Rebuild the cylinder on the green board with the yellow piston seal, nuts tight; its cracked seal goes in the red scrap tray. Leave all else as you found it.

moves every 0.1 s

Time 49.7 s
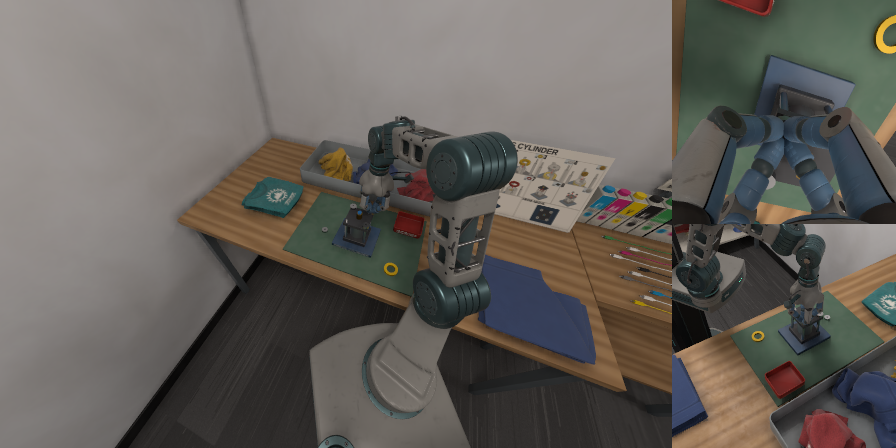C550 R531638390500600500431500428005t500487656i511500656m500511656r489500656e551549325

R500505500500468500500r502500499
R500505500500487500500
hold
hold
R500500500
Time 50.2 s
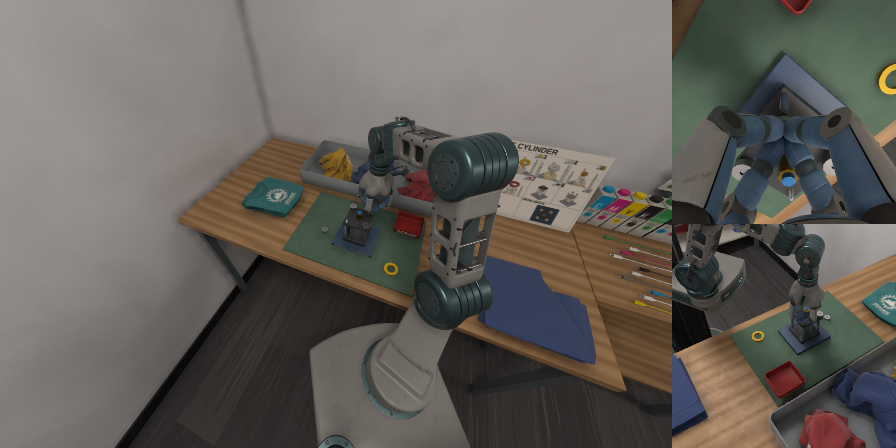C550 R531638390500600500454500411005t500487656i511500656m500511656r489500656e552549325

R500495500500503500500
R500494500500521500500
R500496500500541500500
R500500500500550500500
R500500500500552500500e500500501
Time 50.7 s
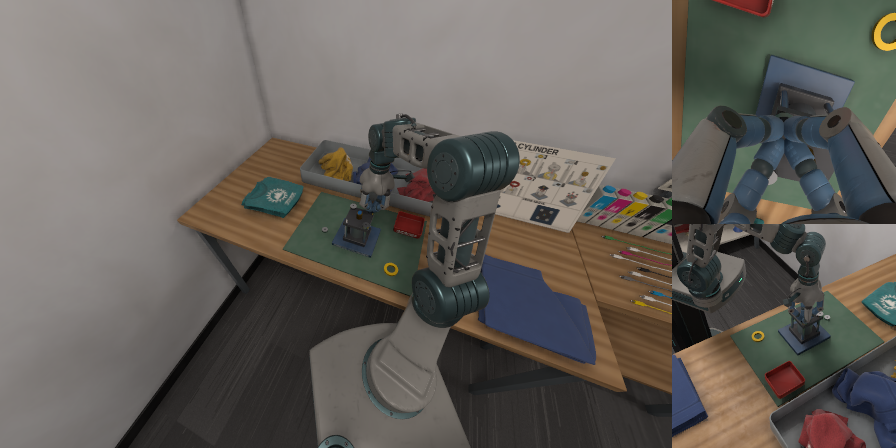C550 R531637390500600500417500444005t500487656i511500657m500512657r489500657e551548324

R500499500500553500500
R501500500500553500500
R500501500500553500500
R499500500500553500500
R500500500500553500500
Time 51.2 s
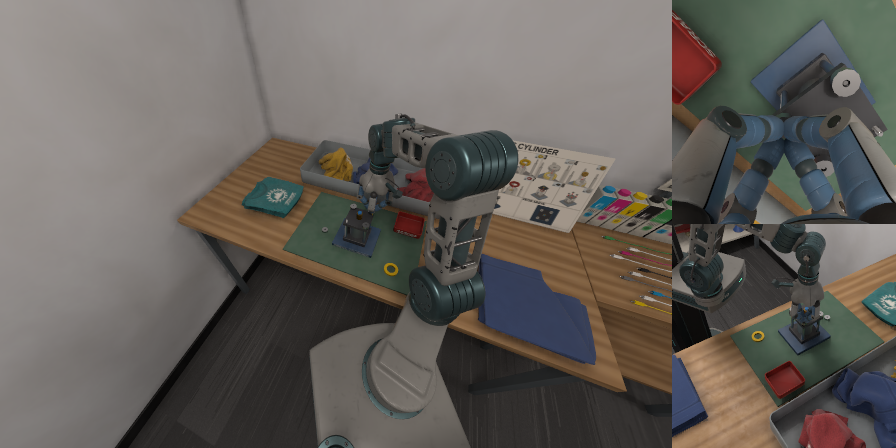C550 R531637390500600500407500537005t500487656i511500657m500512657r489500657e550548324

R500500501500553500500
R500500500500552501500
R500500500500552501500
R500500500500553500500
R500500500500553500500e498500500
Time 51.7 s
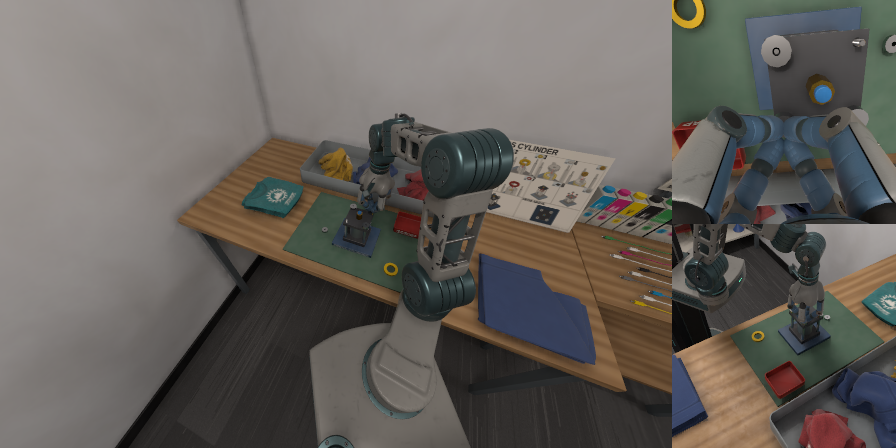C550 R531637390500600500479500598005t500487656i511500657m500512657r489500657e548547324

R500500500500553500500
R501500500500553500500
R499500500500553500500
R499500500500552500500
R501500499500552500500
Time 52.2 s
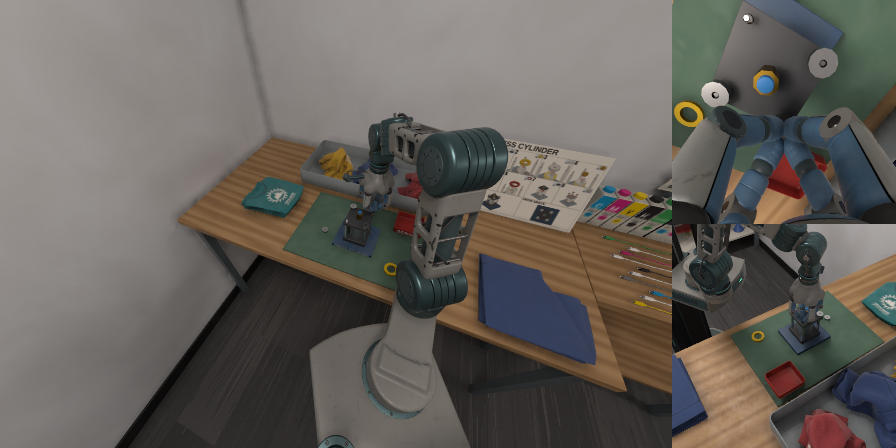C550 R531637390500600500569500572005t500487656i511500657m500512657r489500657e546546324

R501500500500553500500
R500500500500553500500r503500498
R500500500500553500500e497499499
R500500500501553500500
R500500500501553500500
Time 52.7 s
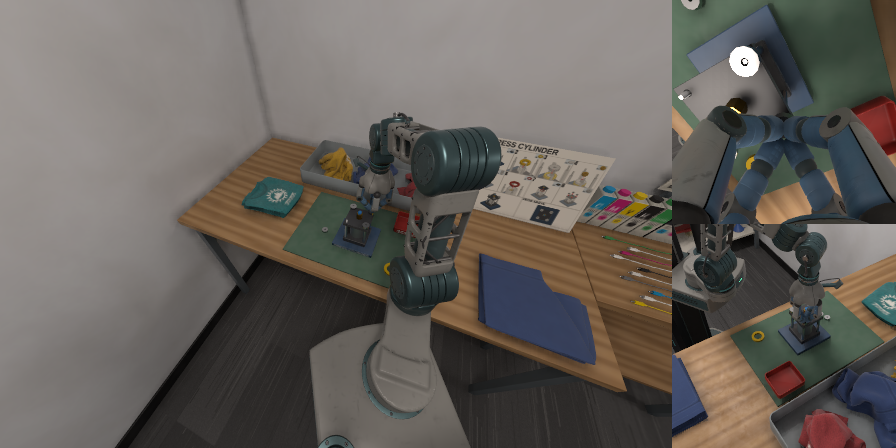C550 R531637390500600500598500483005t500487656i511500657m500512657r488500656e543546323

R499500500500552500500
R499501500500549500500r504500499
R501505500500531500500
R500509500500508500500
R500508500500480500500
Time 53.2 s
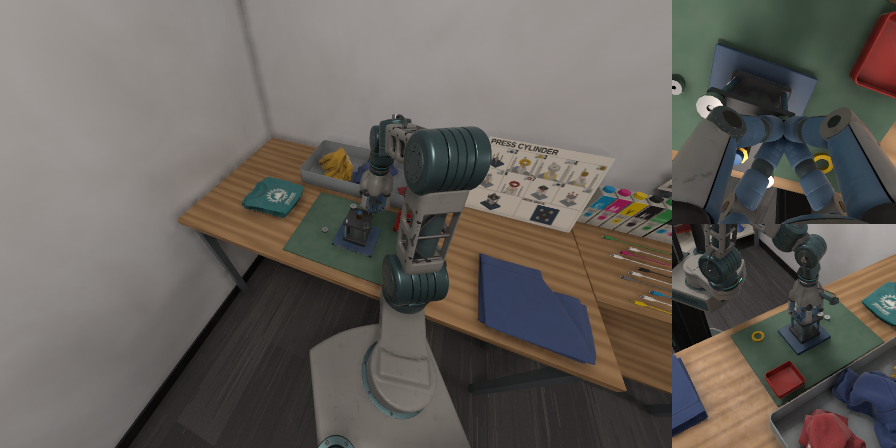C550 R531638390500600500568500427005t500487656i512500657m500512657r489500657e540546324

R500505500500458500500
R500505500500448500500
R500505500500446500500
R500505500500446500500e510502503
R500505500499446500500e510503503
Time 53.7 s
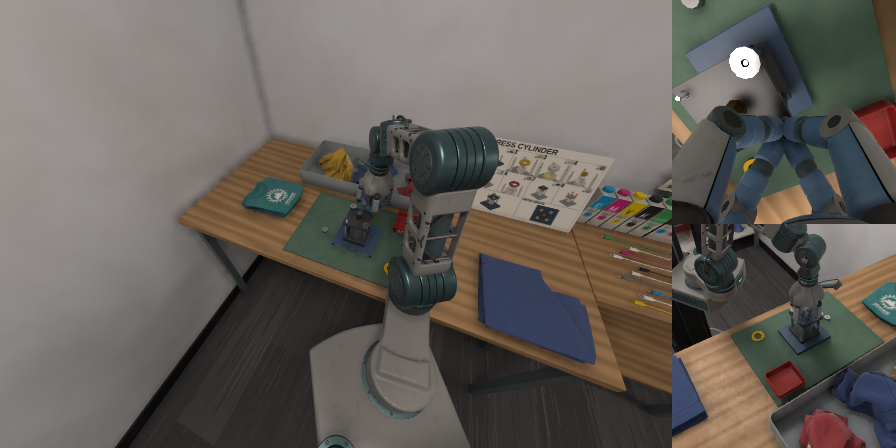C550 R531638390500600501600500504005t500487656i512500657m500512657r489500657e543546324

R500505500499446500500
R500505500500446500500
R501505500500446500500
R501505500500446500500
R501505500499446500500
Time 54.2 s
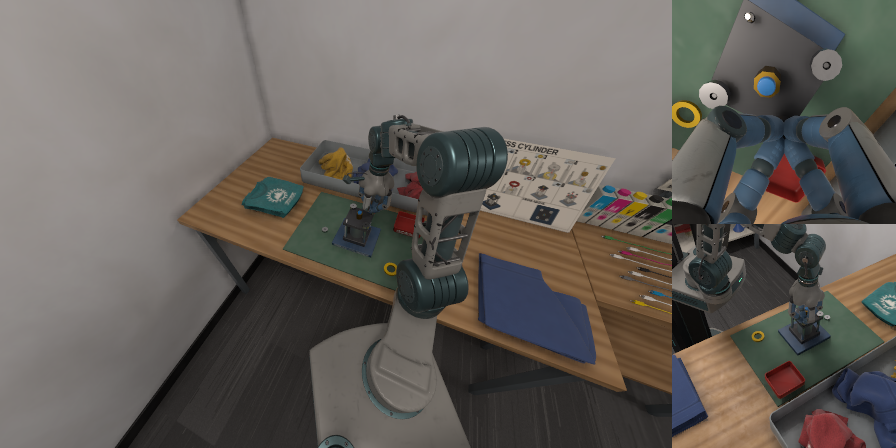C550 R531638390500600501552499585005t500487656i512500657m500512657r489500657e546547325

R501505500499446500500
R501505500500446500500
R501505500500446500500
R501505500499446499500
R501505500499446499500i496500498
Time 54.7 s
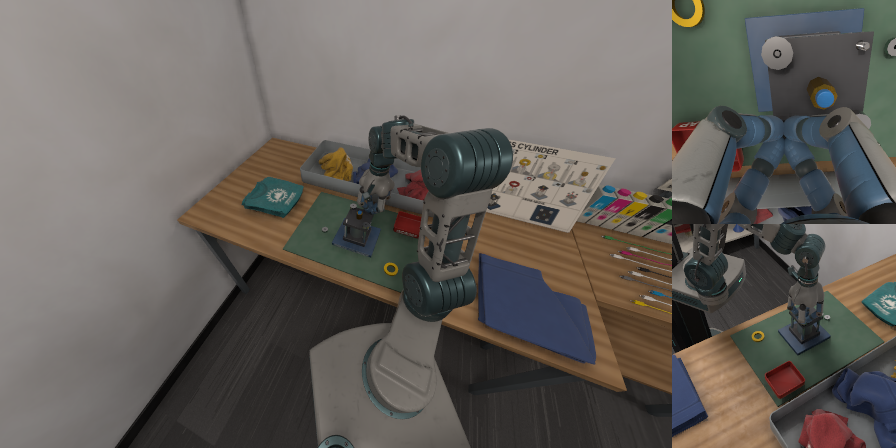C550 R531638390500600500459500591005t500487656i512500657m500512656r489500656e548547325

R501505500500446500500
R501505500500446500500m500498499
R501505500499446500500
R501505501499446499500
R500505500500446499500
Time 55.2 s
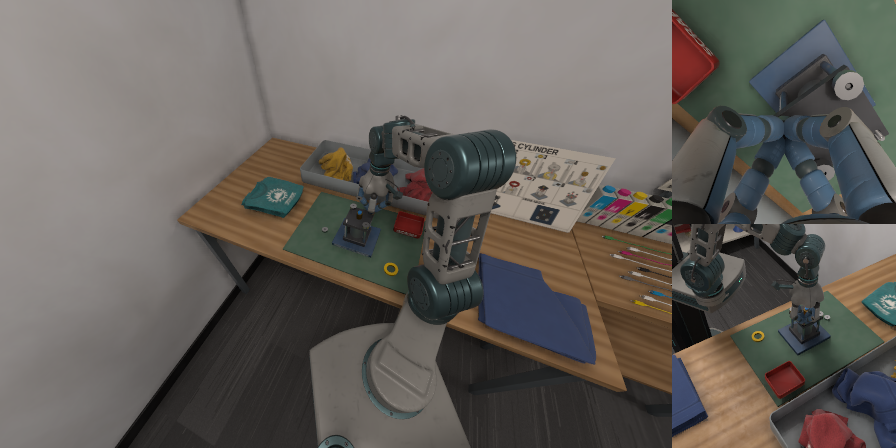C550 R531638390500600500401500517005t500487656i512500657m500512656r490500656e550548325

R500505500500446499500
R500505500499446500500
R500505500499446500500e505505503
R500505500500446499500r502500499e505505502
R500504500500450499500
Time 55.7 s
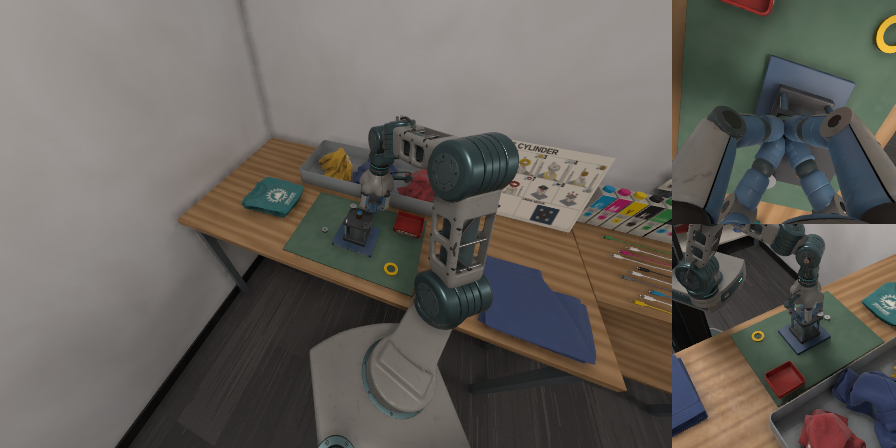C550 R531638390500600500431500428005t500487656i512500657m500512656r490500656e552549325

R500498500500468500500
R500493500500487500500
R500492500
hold
hold
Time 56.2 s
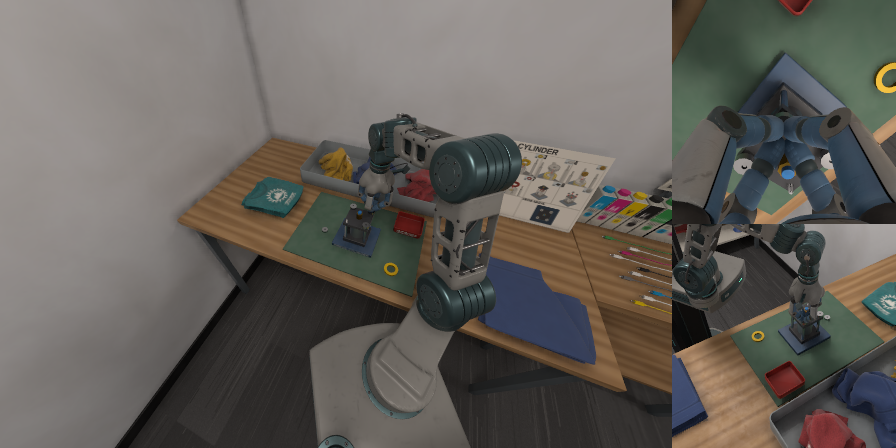C550 R531636390500600500454500411006t500487656i511500657m500512656r489500657e553549324

hold
Rr503500499
R500500500500512500500t500500499i498500499m500499499r502500499
R500500500500534500500t500495500i504500500m500505500r496500500
R500500500500550500500t500490501i511500501m500512501r489500501
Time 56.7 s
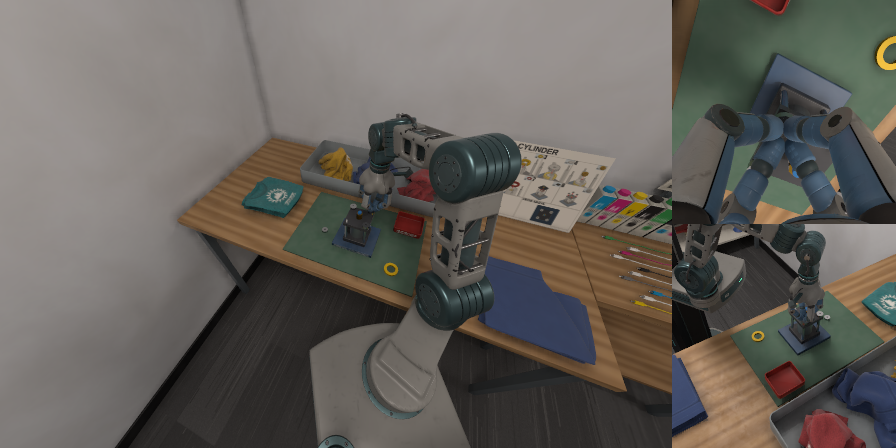C550 R531636390500600500428500430011t500485656i513500657m500515656r487500657e552549324

R500500500500555500500t500489501i513500501m500513501r487500501
R500500500500556500500
R500500500500556500500
R500500500500556500500m500501500
R500500500500556501500
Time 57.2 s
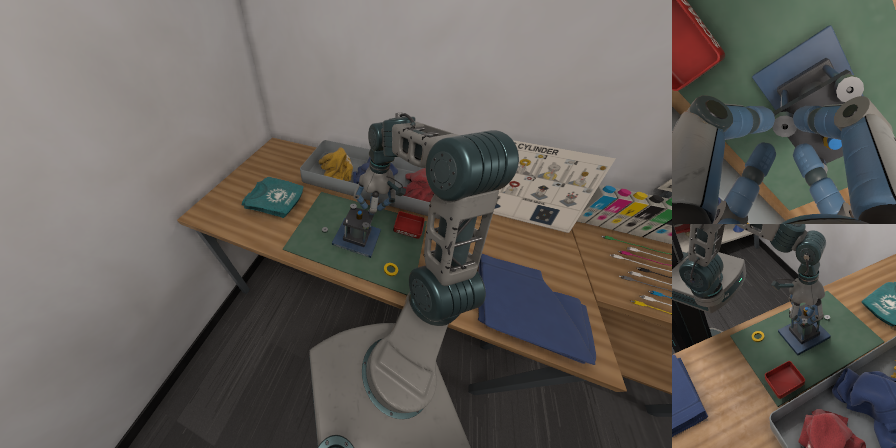C550 R531636390500600501403500526032t500475657i525500658m500526657r476500658e550548324

R500500500500556501500
R500500500499556500500
R500500500499556500500
R500501500500556500500
R500500500500556500500e499500499
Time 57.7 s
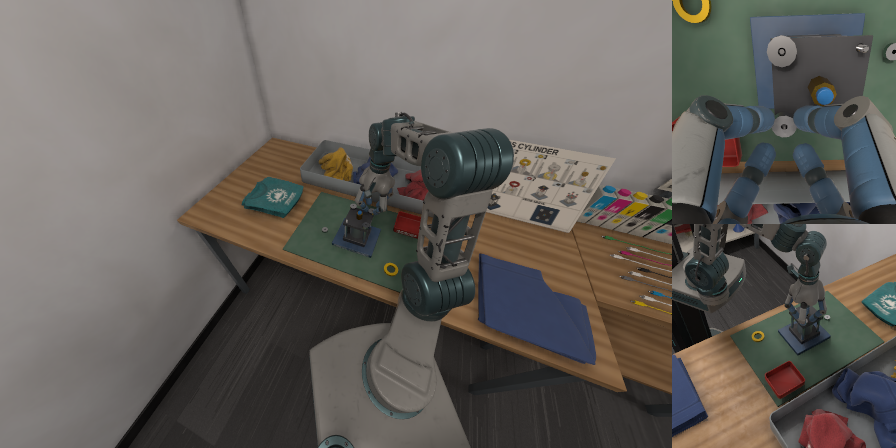C550 R531636390500600500474500596031t500475657i525500658m500526657r475500658e548547324

R500500500500556500500
R501500500500556500500
R500500500500556500500
R500500500500556500500
R500500500500556500500
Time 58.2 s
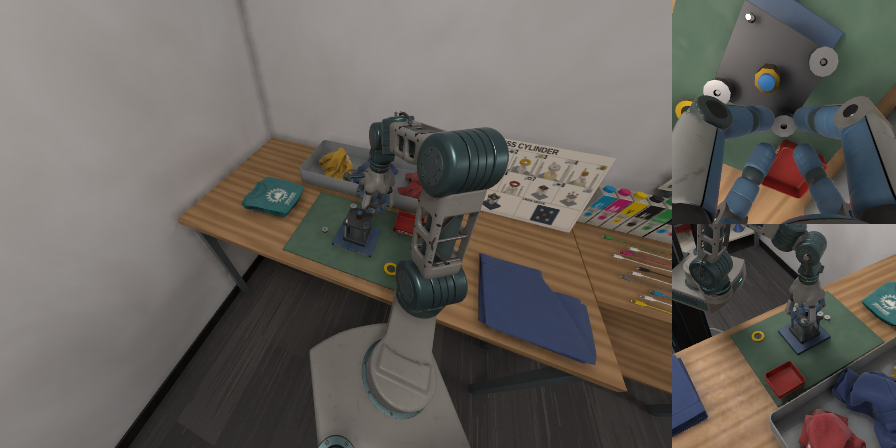C550 R531636390500600500570500572031t500475657i525500658m500526657r475500658e546546324

R500500500500556500500
R500500500500556500500
R500500500500556500500e496499499
R500500500500555500500
R500500500500555500500
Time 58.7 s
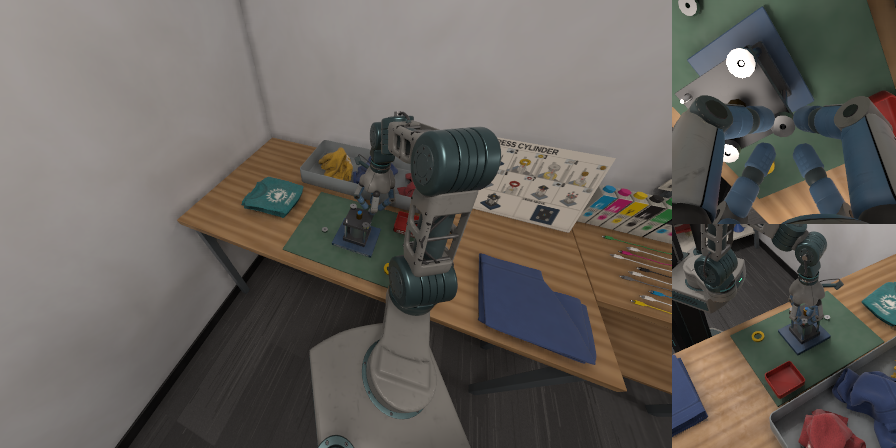C550 R531636390500600500597500477031t500475657i525500658m500526657r475500658e543546323

R499500500500556500500
R499502500500544499500
R500507499500522499500
R501511500
R501512500
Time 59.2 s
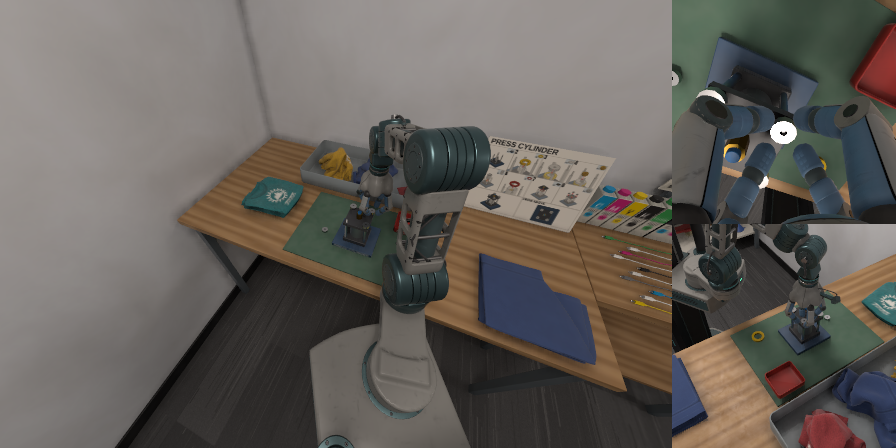C550 R531639390500600500574500432031t500475657i525500658m500526657r475500658e540546324

R500509500
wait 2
R500500500
hold
Rt500504500i494500500m500495500r506500500
hold
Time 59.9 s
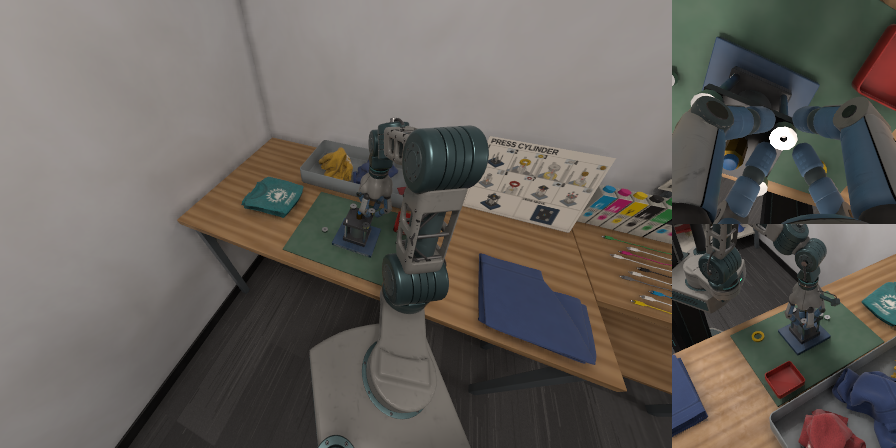C550 R531641390500600500574500433030t500476657i524500658m500525657r476500658e539546325

Rt500504500i494500500m500495500
Rt500504500i494500499m500495500r506500499
Rt500504500i499500499m500495500r501500499
Rt500499500m500498500
Rt500504498i491500496m500493497r509500496
Rt500508496i484500493m500487493r516500493
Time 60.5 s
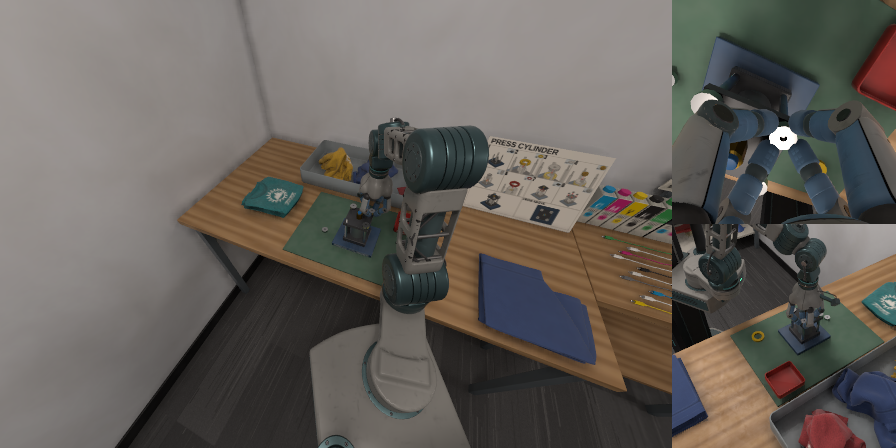C550 R531641390500600500574500433019t500480657i519500657m500519658r481500658e539546325

R500500500500496500500t500512494i480500490m500482490r521500490
R500500500500478500500
R500499500500459500500r519500490
R500499500500450500500e511501501
R500500500500448501500
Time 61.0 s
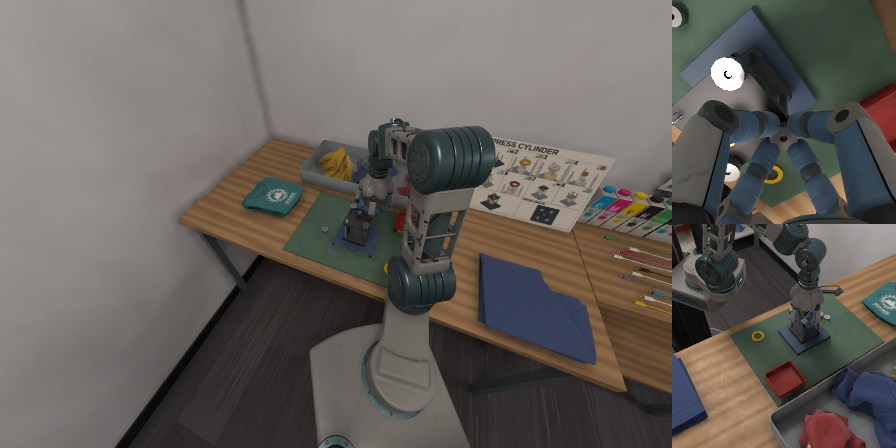C550 R531641390501600500599499486018t500481657i518500657m500518657r481500657e542546325

R500500500500448501500
R500499500500448500500
R500499500500448500500
R500500500500448500500
R500500500500448500500
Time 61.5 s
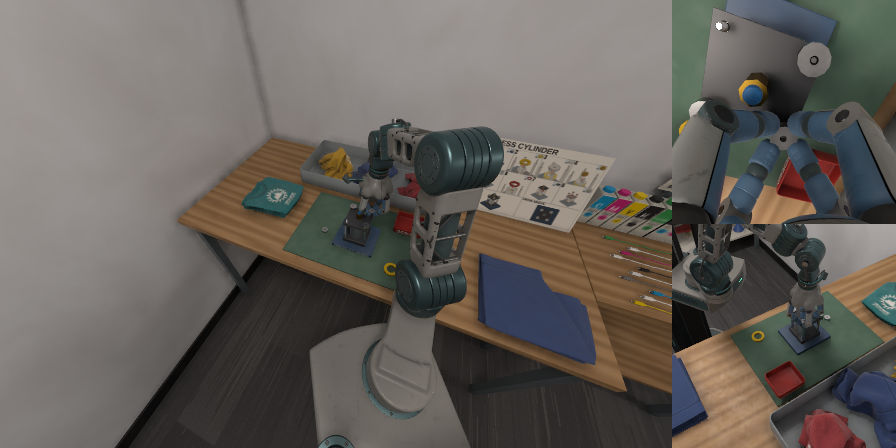C550 R531641390500600500568500573018t500481657i518500657m500518657r481500657e545547325

R500499500500448500500
R500499500499447500500
R500500500500447500500
R501500500500448500500
R501499500500448500500
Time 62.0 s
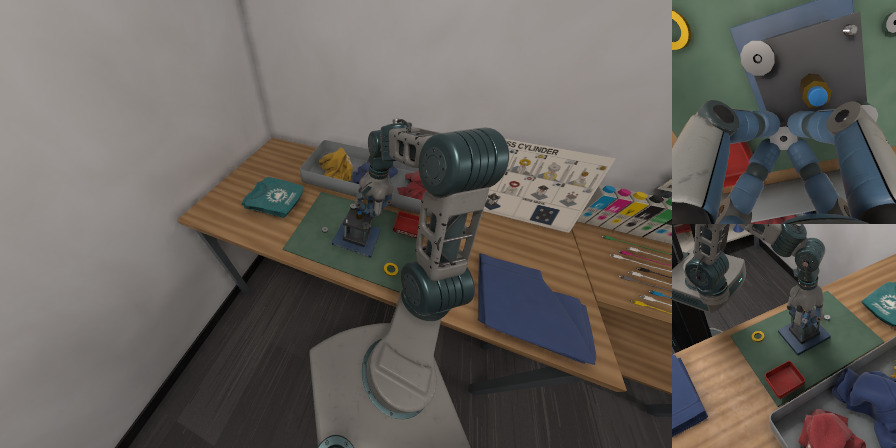C550 R531641390500600500478500597018t500481657i518500657m500518657r482500657e547547325

R500500500500448500500
R501500500500448500500
R501500500500448500500
R501500500500448499500
R501500500500448499500
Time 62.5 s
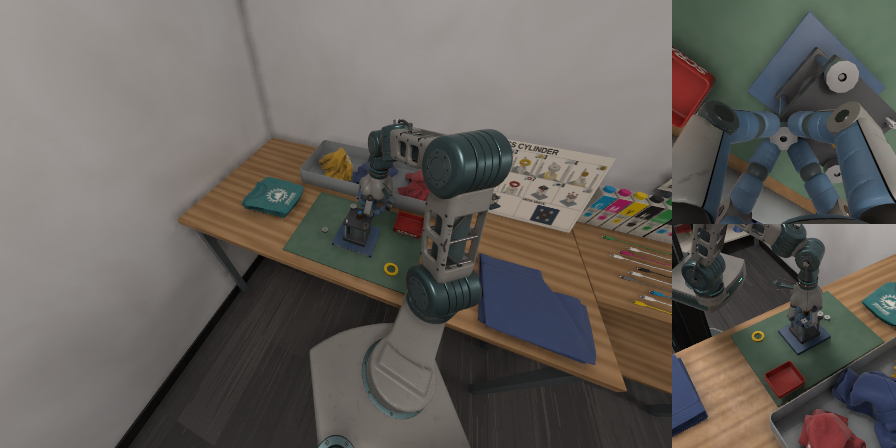C550 R531641390500600500407500537018t500482656i518500657m500518657r482500657e549548326

R501500500500448500500
R501500500500448500500e506504500
R501500500500448500500
R501500500500448500500
R500500500500448500500
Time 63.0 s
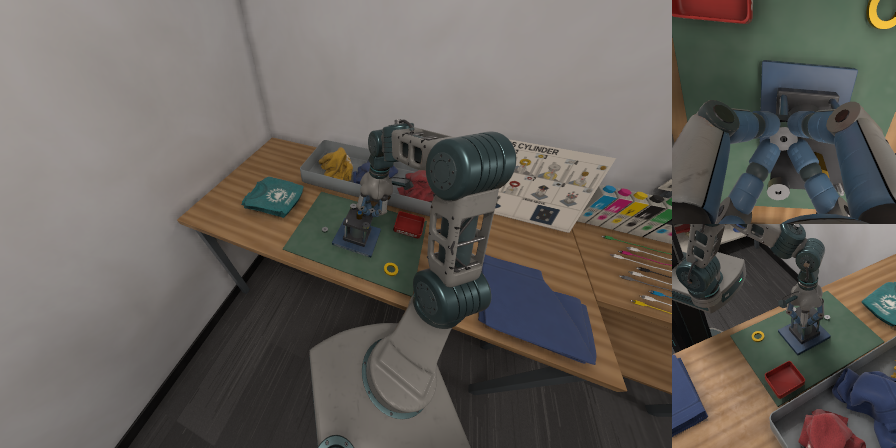C550 R531641390500600500417500445018t500482656i518500657m500518657r482500657e551549326

R500500500500448500500
R500499500500451500500
R500498500500469500500
R500497500
R500498500501498500500
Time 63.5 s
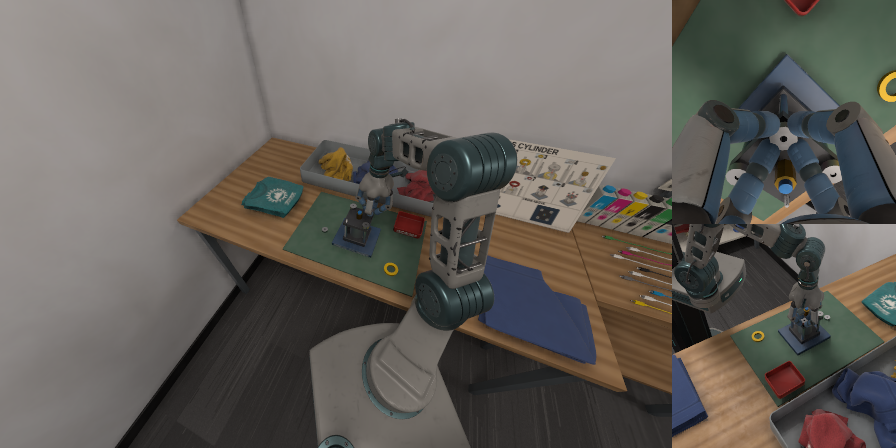C550 R531640390500600500459500409018t500482656i518500657m500518657r482500657e552550326

hold
hold
R500495500500510500500
R500491500500520500500
R500487500500523500500
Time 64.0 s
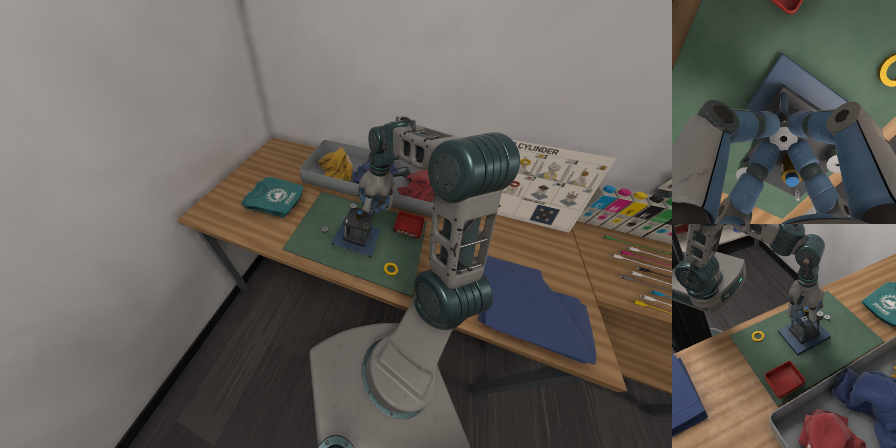C550 R531638390500600500447500415018t500482656i518500657m500518657r482500657e552549325

R499483500500523500500
R493475499499523500500
R484471498499523500500
R468481495500523500500
R453495492500523500500
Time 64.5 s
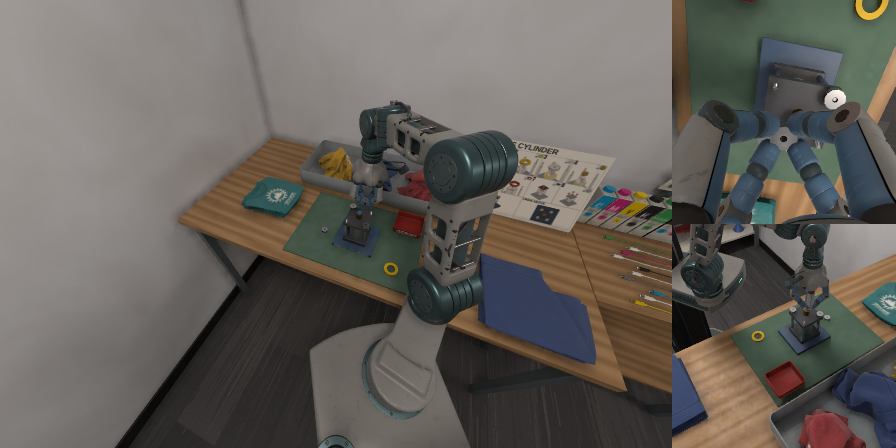C550 R524627389500600500416500445018t500482656i518500657m500518657r482500657e549547322

R446503491499523500500
R445505491500523500500
R446506491500523500500
R447510490500523500500t500510495i482499491m500482490r519499490e475505510
R456523493500523500500
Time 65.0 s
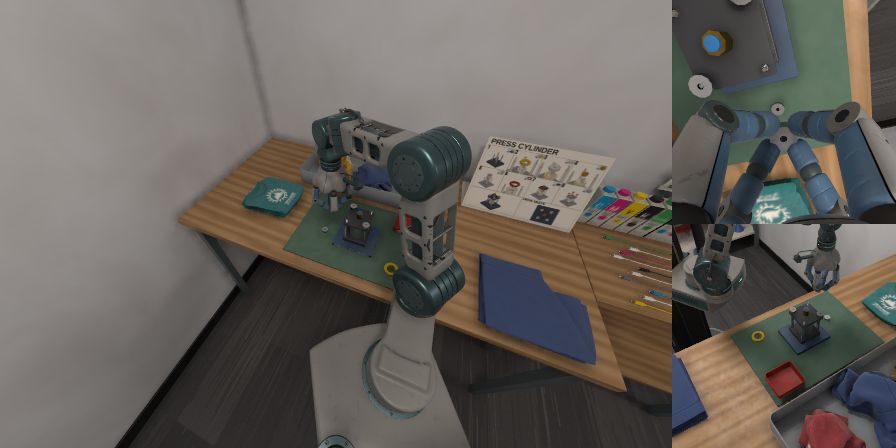C550 R493631383501600500401501489017t500482656i518500657m500518657r482500657e535548326

R468537494500524501500
R477547496500524501500
R483552497500522501500
R489553498500517501500
R494551499500511501500
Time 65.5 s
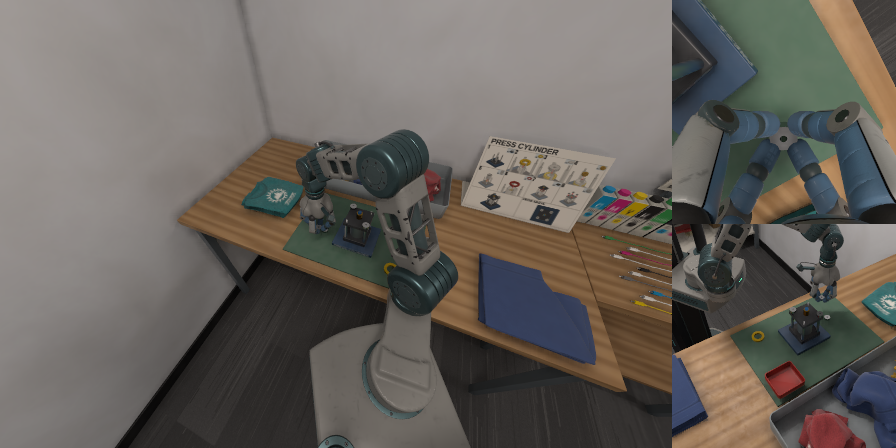C550 R482657381501600500403501526017t500481656i518500657m500518657r482500657e523554334

R498544500500506501500
R500535500
R501522500
R501513500
R501508500
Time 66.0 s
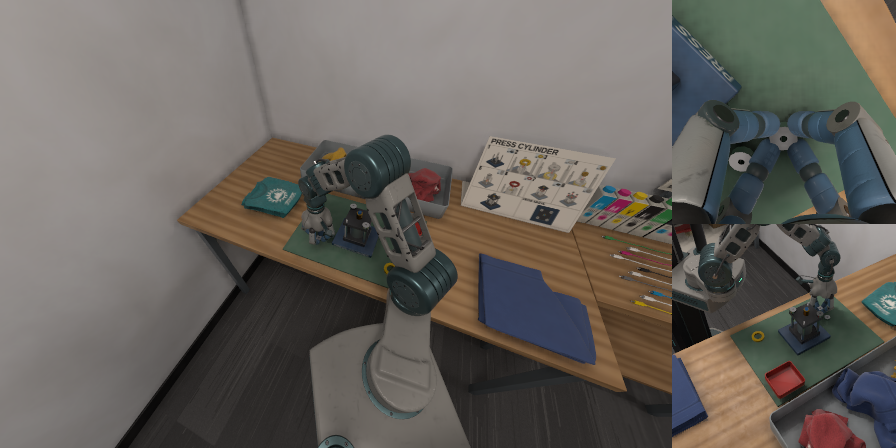C550 R482671381500600500404500530017t500481656i518500657m500518657r482500657e518559339

R501506500
R501504500
hold
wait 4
R501500501
hold
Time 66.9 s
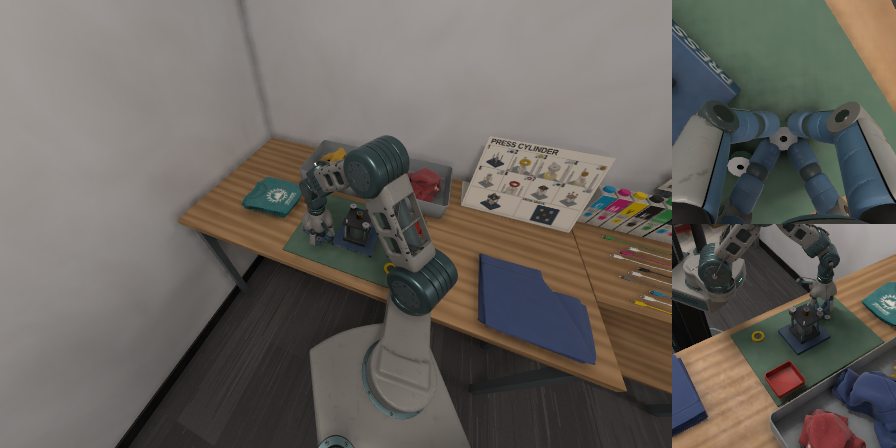C550 R482672381500600500404500529017t500481656i518500657m500518657r482500657e518560340

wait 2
Rt500505498i491499496m500491496r510499496
Rt500501500i501500500m500501500r501500500
Rt500498500i502500500m500502500r498500500
Rt500496500i504500500m500504500r496500500
Rt500494500i507500500m500506500r493500500
Rt500494500r494500499
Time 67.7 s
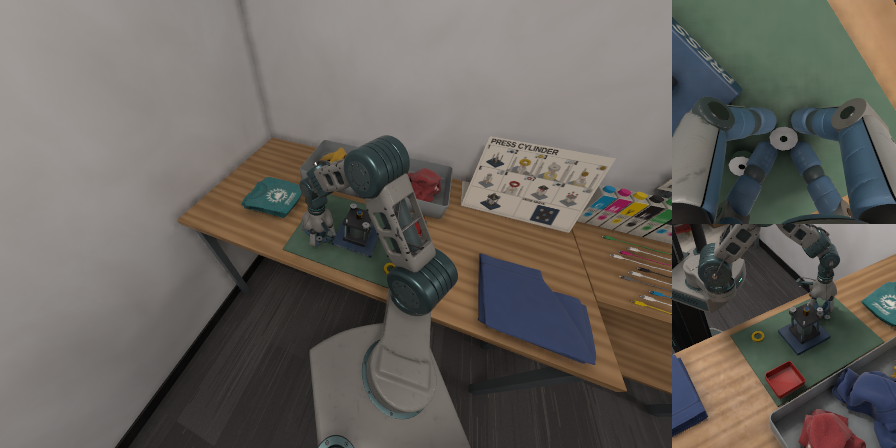C550 R482672381500600500404500529028t500476657i524500658m500523657r477500658e518560340

Rt500497501i504500500
hold
R500496500
R500487500r500500501
R500482500
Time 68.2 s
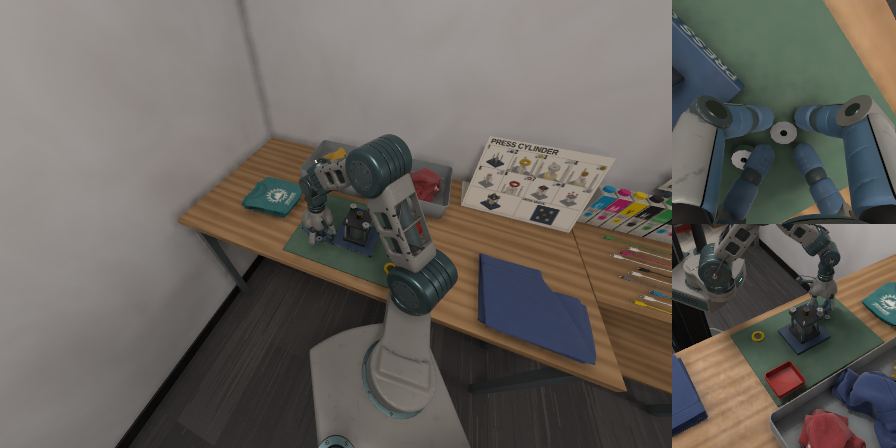C550 R482669381500600500404500529033t500474658i526500658m500526658r473500657e519559339

R500482500
R500487500r501500500
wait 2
R500500500
hold
R500499500t500507500i493500500m500494500r507500500
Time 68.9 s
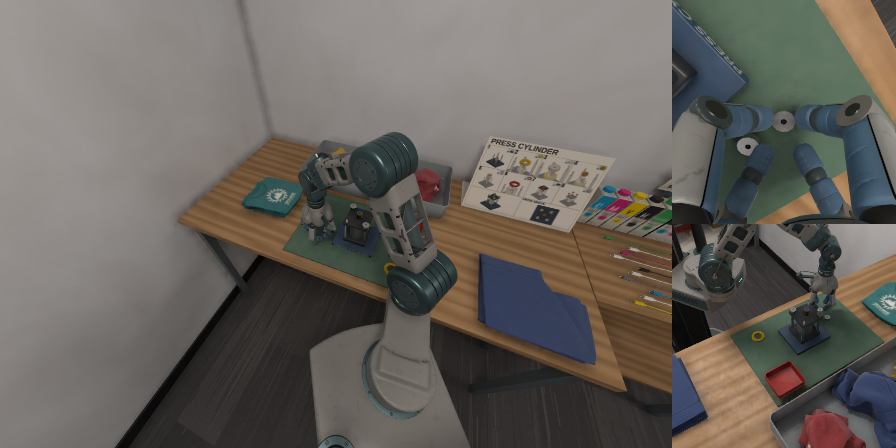C550 R482665381500600500404500529033t500474658i526500658m500526658r474500658e520557337

R500495500t500513500i487500500m500488500r513500500
R500490500i487500500m500488500r512500500
R500482500t500504498i495500498m500495498r505500498
R501474499500503500500t500507496i489500495m500489495r511500495
R503469499500521500500t500503498i496500498m500497498r504500498
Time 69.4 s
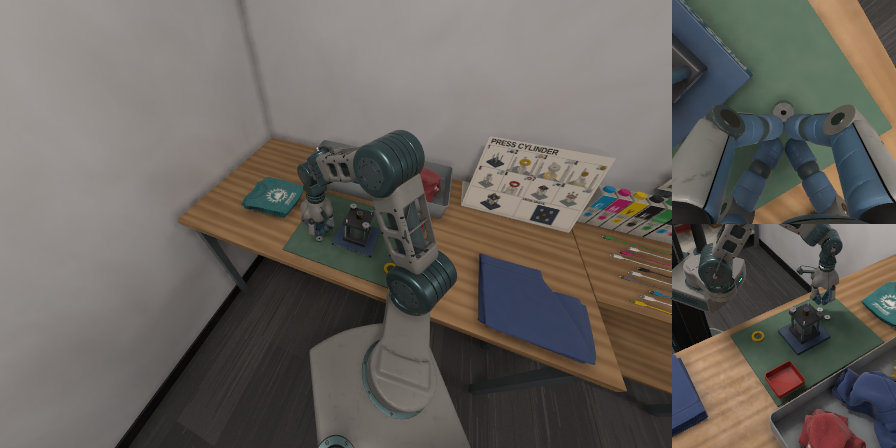C550 R482657381500600500405500531008t500486656i513500656m500514656r487500656e523554334

R506468499500541499500t500507498i491500496m500491496r509500496
R507469499500551499500i492500497m500493497r508500497
R508469499500553500500t500502500i498500499m500498500r502500499
R508468499500554500500t500501500
R510468498499554500500i498500499r502500499e511494489
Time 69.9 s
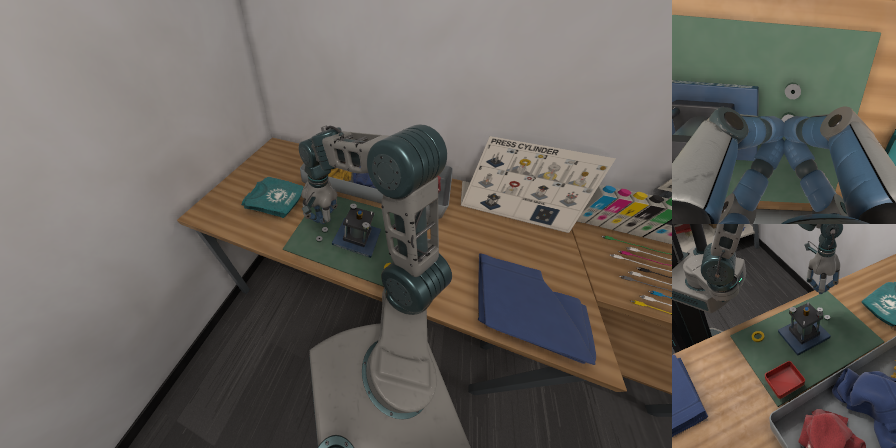C550 R486640381500600501463499593005t500488657i512500656m500512656r488500656e527548327

R513471497499553500500e513495489
R520476497500553500500
R525483496500553500500
R529489495500553500500
R532492494499553500500
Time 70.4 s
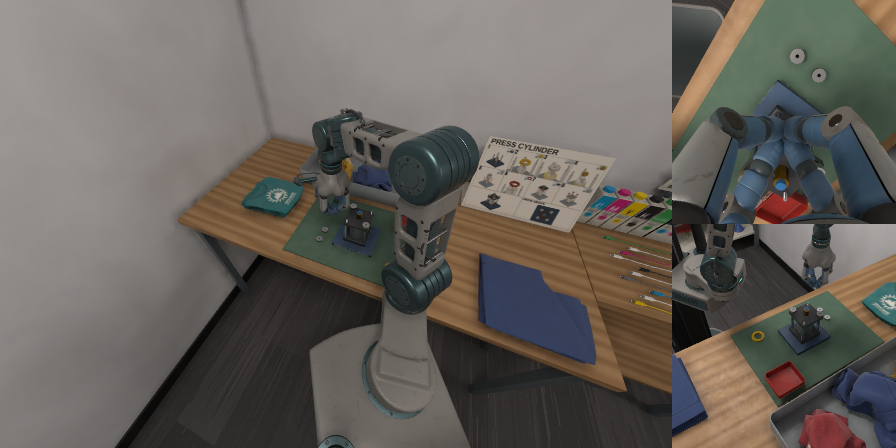C550 R497628379500600501557500582005t500488657i512500656m500512656r488500656e535545320

R532493494499553500500
R532494494500553500500
R532494494500553499500
R532494494500553499500e512498486
R531494495500553500500
